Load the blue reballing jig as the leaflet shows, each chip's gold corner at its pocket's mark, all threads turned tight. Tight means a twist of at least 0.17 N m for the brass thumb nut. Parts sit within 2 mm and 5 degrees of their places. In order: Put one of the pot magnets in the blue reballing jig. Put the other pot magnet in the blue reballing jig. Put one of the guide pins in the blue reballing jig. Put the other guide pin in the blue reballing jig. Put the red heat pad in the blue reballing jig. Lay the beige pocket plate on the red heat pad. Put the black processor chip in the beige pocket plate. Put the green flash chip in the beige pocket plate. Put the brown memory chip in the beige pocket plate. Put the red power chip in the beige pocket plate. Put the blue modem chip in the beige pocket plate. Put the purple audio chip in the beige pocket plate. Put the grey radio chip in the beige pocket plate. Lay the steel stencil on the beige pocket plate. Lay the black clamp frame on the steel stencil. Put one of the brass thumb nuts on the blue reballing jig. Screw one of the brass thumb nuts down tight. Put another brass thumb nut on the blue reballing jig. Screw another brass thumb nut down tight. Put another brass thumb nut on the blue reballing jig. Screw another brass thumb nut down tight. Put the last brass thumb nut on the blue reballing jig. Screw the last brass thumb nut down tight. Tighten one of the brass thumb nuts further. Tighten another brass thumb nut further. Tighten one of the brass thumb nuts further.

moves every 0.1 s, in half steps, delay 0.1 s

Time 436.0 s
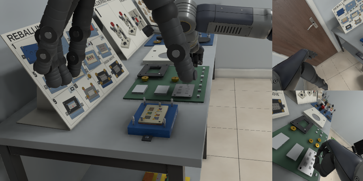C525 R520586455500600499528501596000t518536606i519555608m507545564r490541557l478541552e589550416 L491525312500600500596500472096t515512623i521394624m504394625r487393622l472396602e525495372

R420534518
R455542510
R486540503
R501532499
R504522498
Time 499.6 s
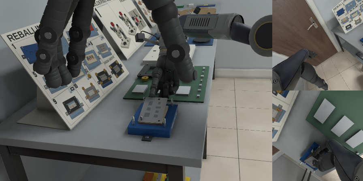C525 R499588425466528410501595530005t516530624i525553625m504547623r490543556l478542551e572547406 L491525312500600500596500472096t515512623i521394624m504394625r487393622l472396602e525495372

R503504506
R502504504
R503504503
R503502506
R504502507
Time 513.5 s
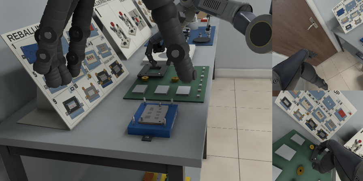C525 R510582488500600500404500528035t515522624i524571626m506572625r490540566l479539560e571547417 L491525312500600500596500472096t515512623i521394624m504394625r487393622l472396602e525495372

R509510561
R507522551
R505530530
R505530510
R503520500
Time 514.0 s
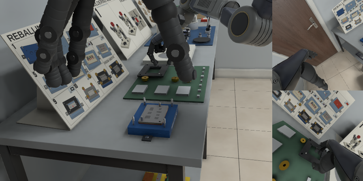C525 R512588499500600500404500528035t515522624i524571626m506572625r490540566l479539560e566544424 L491525313500600500596500472096t515512623i521394624m504394625r487393622l472396602e525495372

hold
hold
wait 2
R501508499
R501520499
R503522497
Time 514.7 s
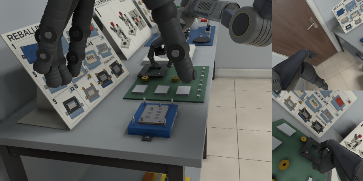C525 R512591499500600500404500528035t515522624i524571626m506572625r490540566l479539560e566544423 L491525312500600500596500472096t515512623i521394624m504394625r487393622l472396602e525495372

R501516499
R501508499
hold
hold
Rt500504500i500495499m500497500
Ri500494500m500496501
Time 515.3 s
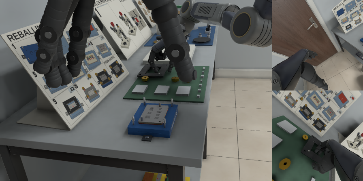C525 R512594499500600500404500528033t515523624i524571625m506571625r490540566l479539560e566545423 L491525312500600500596500472096t515512623i521394624m504394625r487393622l472396602e525495372

Rt500505500
Rt500504500i500496500m500495500
Rt500504500i500495500m500494500
Rt500499500i500499500m500494500
Rt500501500i500499500m500499500
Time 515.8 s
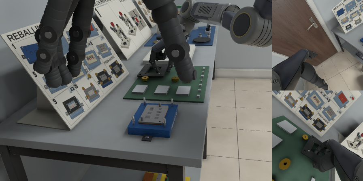C525 R512594499500600500404500528024t515525625i524565626m506564626r490540566l479539560e566544423 L491525312500600500596500472096t515512623i521394624m504394625r487393622l472396602e525495372

Rt502518495i498492497m500493496r500500498l500500498
Rt504535487i497484494m499486493r500500497
Rt506543479i497478491m499481490l501500497
Rm499481490r500500497l501501497
Rt505542479i497477491m500480490r500500497
Rl501501498
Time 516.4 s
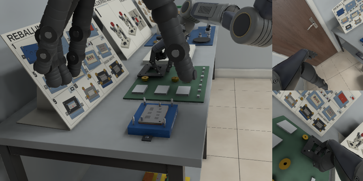C525 R512594499500600500404500528019t515529624i525563625m506564625r490540563l479540556e567545423 L491525312500600500596500472096t515512623i521394624m504394625r487393622l472396602e525495372

Ri495478491r500500497l500500498
hold
R501496499t507542479m495479490r500501497l500500498
R501486499
R501472499t509542479r500501498l500501498
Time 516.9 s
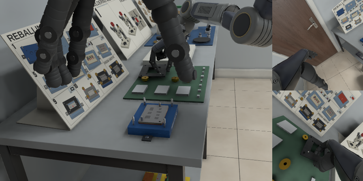C525 R512594499500600500404500528019t512529624i523563625m508564625r490540559l479540554e567545423 L491525312500600500596500472096t515512623i521394624m504394625r487393622l472396602e525495372

R500454494
R501442484m504482491r500501498l500501498
R498446449
R497460410e542520446
R496478387t502542479r499501499
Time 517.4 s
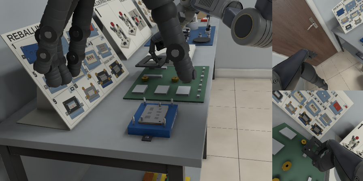C525 R511582491500600500404500528019t518529624i523564625m507562625r490542556l478541551e571547417 L491525313500600500596500472096t515512623i521394624m504394625r487393622l472396602e525495372

R497492380500500503500
R497498377
R496500376
R496500376
R495500377500500503500
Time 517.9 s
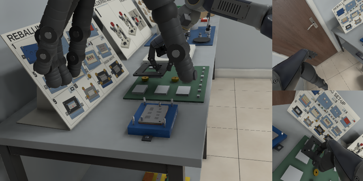C525 R510580458499600501404499528019t516529624i523563625m508563625r489543556l478542551e599550410 L492525312500600500596500472096t515512623i521394624m504394625r487393622l472396602e525495372

R495498377
R496498376
R496498376
R496498381499500501500
R497502395
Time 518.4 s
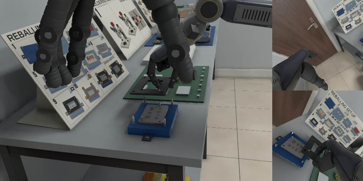C525 R508580425498600501404498528019t516529624i523563625m508563625r489543556l478542551e611549415 L491525312500600500596500472096t515512623i521394624m504394625r487393622l472396602e525495372

R497506415t503542479m497480490
R500516448
R501522476
R503514491500500503500
R503504497
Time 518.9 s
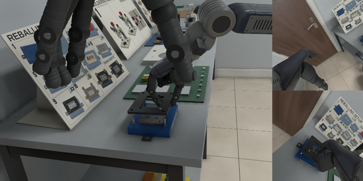C525 R507584409497600501404497528019t514529624i522563625m506563625r489543556l478542551e610549417 L491525312500600500596500472096t515512623i521394624m504394625r487393622l472396602e525495372

hold
hold
R503498500506500500500
R501498499508500500500
R503500497
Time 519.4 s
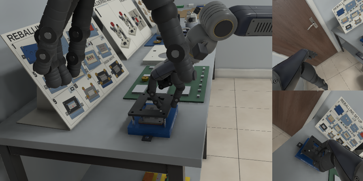C525 R507585409497600504404496528019t514529624i522563625m506563625r489543556l478542551e610549417 L491525312500600500596500472096t515512623i521394624m504394625r487393622l472396602e525495372

hold
R503500500
R500498500501500501500
hold
R501498499
hold
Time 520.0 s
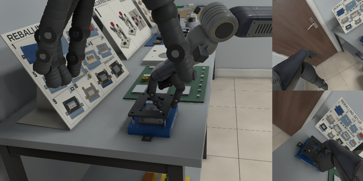C525 R507585409497600505404495528019t514529624i522563625m506563625r489543556l478542551e610549417 L491525312500600500596500472096t515512623i521394624m504394625r487393622l472396602e525495372

R503500497
hold
R503500500
R503502500
R503504500
R501504499
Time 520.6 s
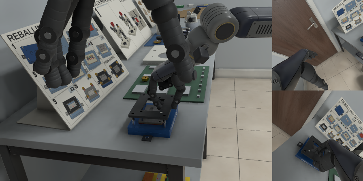C525 R508586409497600505404495528019t514529624i522563625m506563625r489543556l478542551e610549418 L491525312500600500596500472096t515512623i521394624m504394625r487393622l472396602e525495372

R501504499
R501502499
hold
hold
R501502499
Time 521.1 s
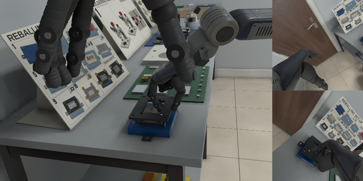C525 R508587409497600505404495528019t514529624i522563625m506563625r489543556l478542551e611549418 L491525312500600500596500472096t515512623i521394624m504394625r487393622l472396602e525495372

R501506499
R503506500
R501506501
R500506500
R501506499
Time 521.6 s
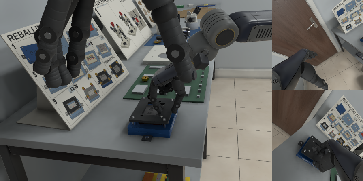C525 R508589409497600505404495528019t514529624i522563625m506563625r489543556l478542551e611549418 L491525312500600500596500472096t515512623i521394624m504394625r487393622l472396602e525495372

hold
hold
Rt504541479i498479492
hold
hold
R501498499500498500500t502527490i499487496m499487495
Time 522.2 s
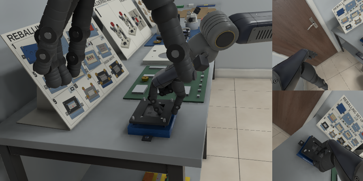C525 R508589409497600505404495528019t514529624i523564625m506564625r489543556l478542551e611548418 L491525312500600500596500472096t515512623i521394624m504394625r487393622l472396602e525495372

Rt500505499i500498499m500497499
R500498500500500500500t500499500i499501500m500501500
Rt500497500i499502500m500502500
Rt500497500i499503500m500503500
R503500500t500494500i500506500m500506500r500499501l500499501
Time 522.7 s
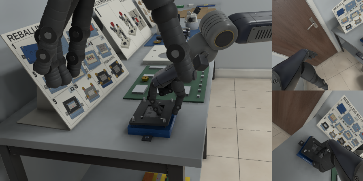C525 R507589409497600505404496527025t514526624i523566626m506566626r489543556l478542551e611549418 L491525312500600500596500472096t515512623i521394624m504394625r487393622l472396602e525495372

Rt500495500i501505500r500499502
Rt501497500r500500505l501498505
Rt501500500r500499504l501499504
Rm500500499r500499507
R501494499l501499503
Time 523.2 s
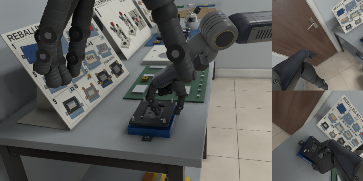C525 R508590409497600505404496527035t515522624i523571626m506572626r490542560l478540555e611549418 L491525312500600500596500472096t515512623i521394624m504394625r487393622l472396602e525495372

R501486499r500499505
R501478499r500500502l501499503
R503472500l500500502
R501472499
R501484499
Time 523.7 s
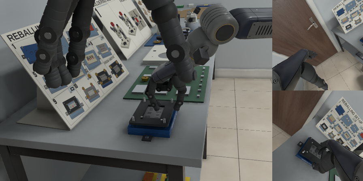C525 R508585409497600505404495527034t515522624i523571626m506571625r490540566l479539559e610549417 L491525312500600500596500472096t515512623i521394624m504394625r487393622l472396602e525495372

hold
hold
R499492510
R497484524500498500500
R492486550499496499500
